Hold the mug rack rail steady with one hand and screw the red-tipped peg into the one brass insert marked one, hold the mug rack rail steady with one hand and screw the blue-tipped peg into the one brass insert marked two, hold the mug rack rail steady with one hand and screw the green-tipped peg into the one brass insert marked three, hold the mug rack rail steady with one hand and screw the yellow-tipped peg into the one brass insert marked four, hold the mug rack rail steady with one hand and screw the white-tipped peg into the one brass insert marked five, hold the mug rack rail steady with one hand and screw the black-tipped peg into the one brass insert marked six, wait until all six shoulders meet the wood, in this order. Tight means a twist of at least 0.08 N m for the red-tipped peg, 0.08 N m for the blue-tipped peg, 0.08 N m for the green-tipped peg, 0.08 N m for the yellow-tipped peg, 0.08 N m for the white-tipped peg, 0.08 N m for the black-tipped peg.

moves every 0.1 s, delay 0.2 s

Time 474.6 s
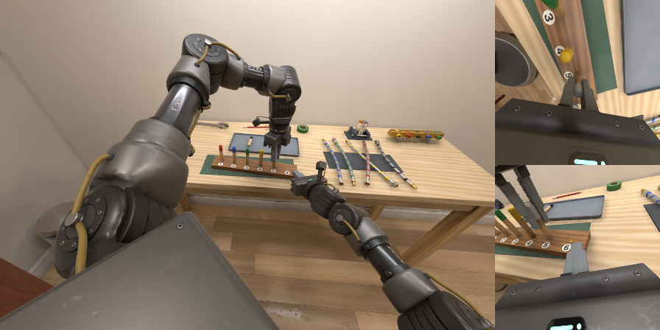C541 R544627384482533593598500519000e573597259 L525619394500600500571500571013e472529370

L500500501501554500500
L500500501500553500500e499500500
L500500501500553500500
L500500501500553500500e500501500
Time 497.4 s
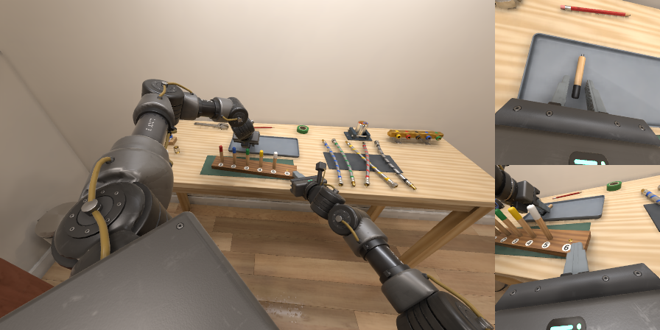C541 R544628384482533593598500519000e573598259 L501632442514577563598500479031e441553373

hold
L500501501500500500493
L500501501500500500493
L500501501500500500493
L501501501500500500493
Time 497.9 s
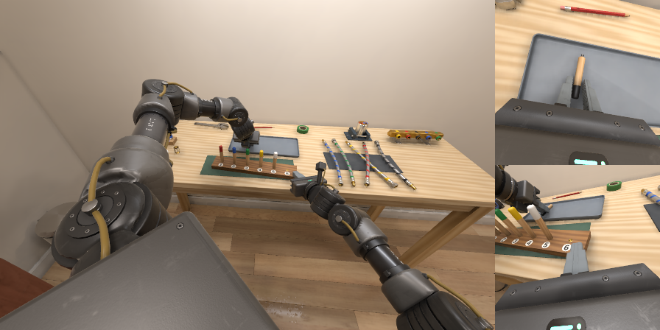C541 R544628384482533593598500519000e573598259 L501632442514576563598500479019e441553374

L501501501500500500495
hold
L500501500499500501495
L500500500499500501504
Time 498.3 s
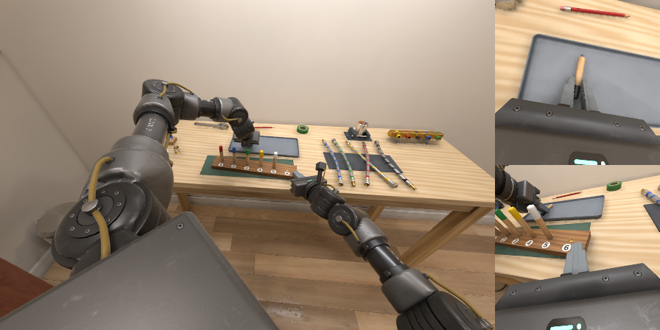C541 R544628384482533593598500519000e573598259 L501632442514576563598500479013e441553374

L500494500500500500500
L500487501
L500483501e498490499
L501485501
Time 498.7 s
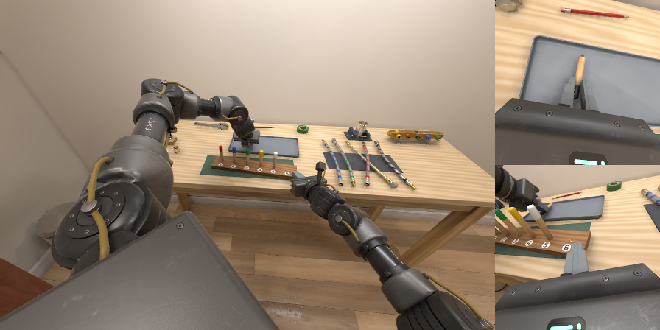C541 R544628384482533593598500519000e572598259 L501630442514576563598500479013e440552373

L501491501
L501497501
hold
hold
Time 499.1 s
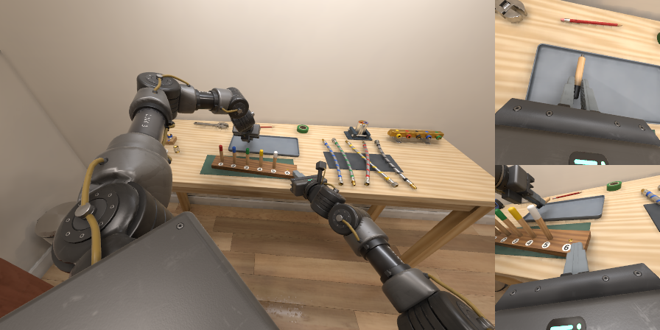C541 R544627384482533593598500519000e573597259 L501624442514576563598500478013e440549373

L500499500499498498500
L501495500499496496500
L502491499499493492500
L503488498498489489500
L504486496497487487500
